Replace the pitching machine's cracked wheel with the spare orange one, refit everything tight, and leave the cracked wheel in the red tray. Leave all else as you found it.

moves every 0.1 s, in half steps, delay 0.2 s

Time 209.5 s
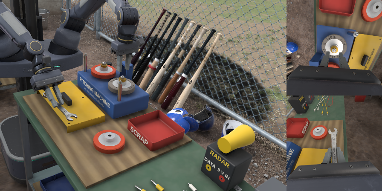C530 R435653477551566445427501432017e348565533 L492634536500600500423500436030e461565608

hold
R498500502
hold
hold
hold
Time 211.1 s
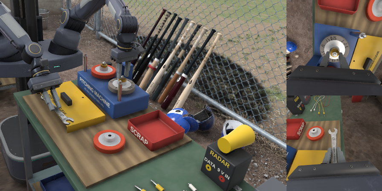C530 R435653476550566444426500433017e348565533 L492644536500600500425500434030e463567607

hold
L500498500500500500470
hold
L498498502
hold
hold
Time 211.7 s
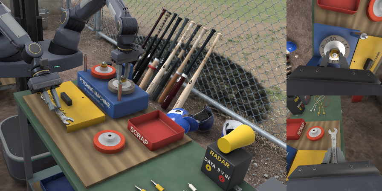C530 R435653476550566444426500433017e348565533 L492644536500600500425500434023e463568607

hold
hold
hold
L500498504500454498500
L500498504500406498500e479494486
L500498504500386500500
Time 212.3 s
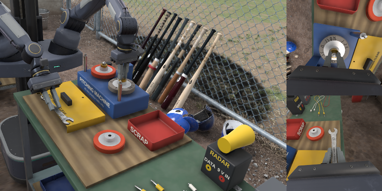C530 R435653476550566444426500433017e348565533 L491644536500600500441500420016e462567607

L500498504500386500500
L500498504500384500500
L500498504502382500500
L500498504502382500500
L500498504502384500500
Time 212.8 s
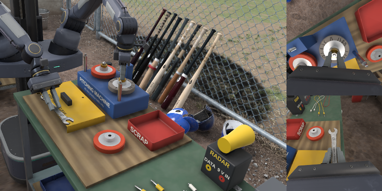C530 R435653476551566444426500433017e348565533 L491644536500600500530500405016e457565604

L498498504502384500500
L498498504502384500500
L498498504502384500500e474500478
L498498504502384500500
L498498504502382500500
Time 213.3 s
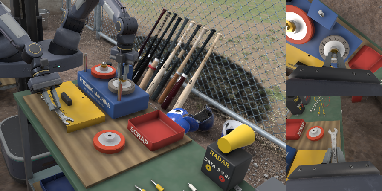C530 R435653476551566444426500433017e348565533 L492644536500600500597500477016e451564600

L498498504500384500500
L498498504500382500500
L496498504502384500500
L496498504500382502500
L496498504500386502500
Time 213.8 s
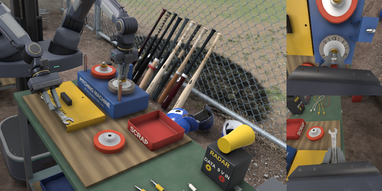C530 R435653476550566444426500433017e348565533 L492644536500600500568500574016e446564597

L496498504500384500500e476510478
L496498504500384500500
L496498504500386502500
L496498502500384502500
L496498502500384500500
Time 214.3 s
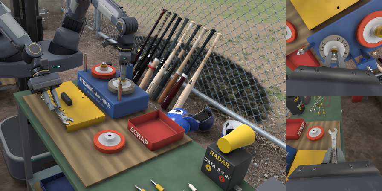C530 R435653476551566444426500433017e348565533 L492644536500600499471500596016e440565593

L496498502500384500500
L496498502500384500500e478518476
L496498502500388500500
L498498502500384500500
L498498502500384502500
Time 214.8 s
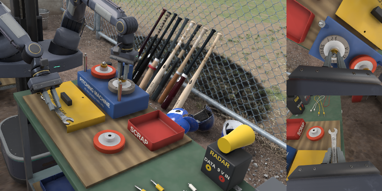C530 R435653476550566444426500433017e348565533 L492644536500600500403500522016e434568588

L498498502500386500500
L498498502500394500512
L498498502500432500500
hold
L498498502500496500500
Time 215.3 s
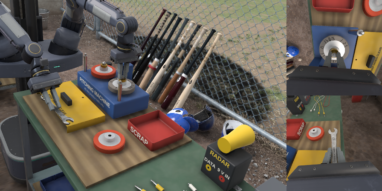C530 R435653476551566444426500433017e348565533 L491644536500600500424500435026e431571584

L500498502500508500500
L500500502500546500500
L500500502500590500500e513494507
L500498502500612500500
L498498502500614500500
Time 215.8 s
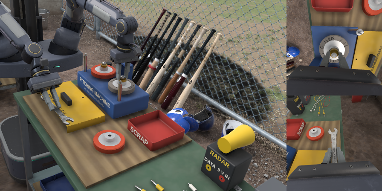C530 R435653476551566444426500433017e348565533 L491644536500600500404500472028e432570585

L498498502500614500500
L500498502500614500500
L500498502500616500500
L498498502500612502500e519496511
L500498502500612502500
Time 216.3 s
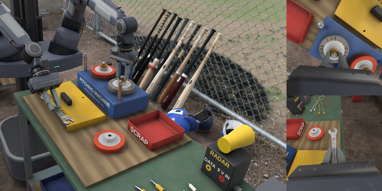C530 R435653476551566444426500433017e348565533 L491644536500600500428500569028e437567590

L500498502500616500500
L500498502498616500500
L498498502498614500500
L498498502500614500500
L498498502500614500500
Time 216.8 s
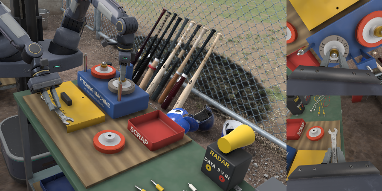C530 R435653476551566444426500433017e348565533 L491644536500600500523500597028e442565594

L500500502500614500500
L500498502500612500500
L498498502500614500500e517504509
L498498502500616500500
L498500502500616500500
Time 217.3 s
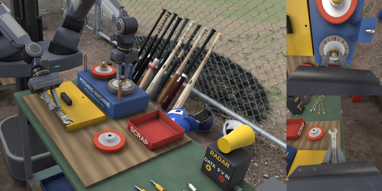C530 R435653476551566444426500433017e348565533 L492644536500600500592500539028e448564598

L500498502500614500500
L498498502500612500500
L498498502500616500500
L498498502500614500500
L500498502500614500500
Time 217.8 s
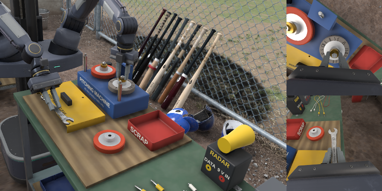C530 R435653476551566444426500433017e348565533 L491644536500600500573500431028e454565602

L500498502500616500500
L498498502500614500500
L498498502498614500500e515504507
L498498502498612500500
L498500502500612500500
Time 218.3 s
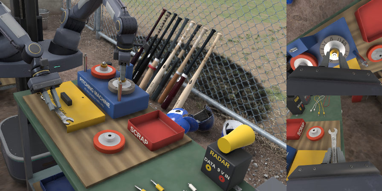C530 R435653476551566444426500433017e348565533 L492644536500600500486500401028e459566605

L498500502500606500500
L500500500500570500500
hold
L498498502500504500500
L498498502500500500472
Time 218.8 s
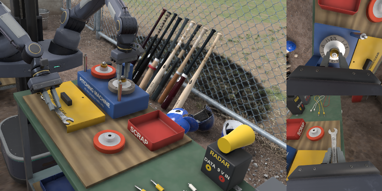C530 R435653476550566444426500433017e348565533 L492644536500600500424500434028e462567607

hold
hold
hold
hold
hold
hold
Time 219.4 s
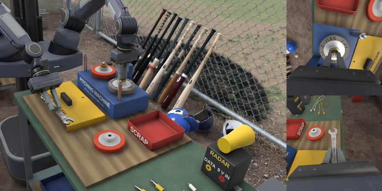C530 R435653476551566444426500433017e348565533 L491644536500600500424500435016e462567607

hold
L498498502500454500500
L498498502500406500500
L498498502500388500500
L498498502500386500500
L498498502500386500500
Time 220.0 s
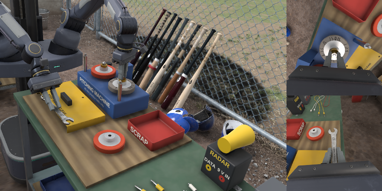C530 R435653476550566444426500433017e348565533 L491644536500600500468500405016e460566606

L498498504500386500500
L498498504500384500500
L498498504502384500500
L498498504502386500500e476500480
L498498504500386500500
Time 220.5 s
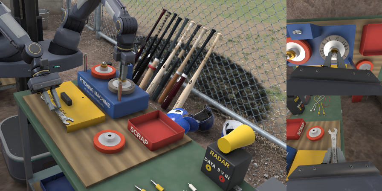C530 R435653476550566444426500433017e348565533 L491644536500600500567500425016e455565603

L498498504500386500500
L498498504502386500500
L498498504502384500500
L498498504500384500500
L498498504500388500500
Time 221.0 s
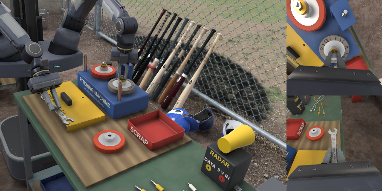C530 R435653476550566444426500433017e348565533 L492644536500600500595500530016e449564599

L496498504500384500500e476508478
L496498504500386502500
L496498504500386502500
L496498504500388502500
L496498504500386500500
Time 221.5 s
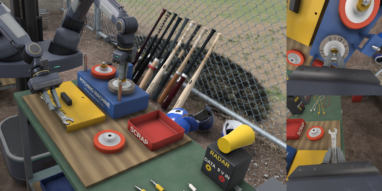C530 R435653476551566444426500433017e348565533 L492644536500600500532500595016e443565595

L496498504500384500500
L496498504500386502500
L496498502500384502500e478514476
L496498502500386500500
L496498502502384500500
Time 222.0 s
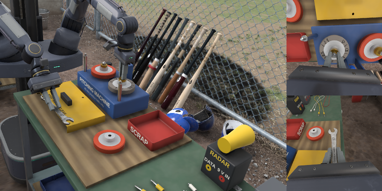C530 R435653476551566444426500433017e348565533 L492644536500600499434500575016e438566591

L496498502500386502500
L498498502500386500500
L498498502500384500500
L498498502500386500500
L498498502500394500512
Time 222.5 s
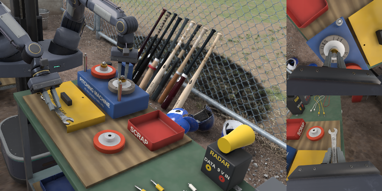C530 R435653476550566444426500433017e348565533 L492644536500600500402500480016e433569586

L498498502500434500500
L498498502500474500500
hold
hold
hold
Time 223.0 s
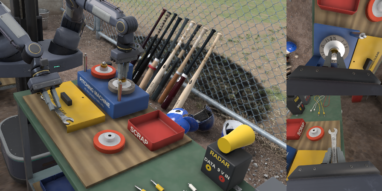C530 R435653476551566444426500433017e348565533 L491643536500600500425500434028e431571584

L500498502500508500500
L500498502500546500500e506502500
L500498502500588500500
L500500502500610500500
L500498504500612500500
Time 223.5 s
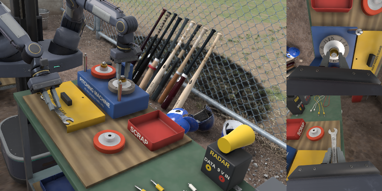C530 R435653476551566444426500433017e348565533 L491643536500600500407500462028e432570585

L498498502500612500500
L498498502500616500500
L500498502500614500500
L498498502500616500500e519496513
L500498502500614500500
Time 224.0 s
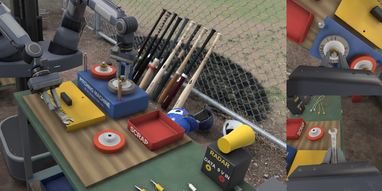C530 R435653476551566444426500433017e348565533 L491643536500600500421500561028e437567590

L498498502500614500500
L500498502500614500500
L498498502500614502500
L498498502500616502500
L500498502500614500500
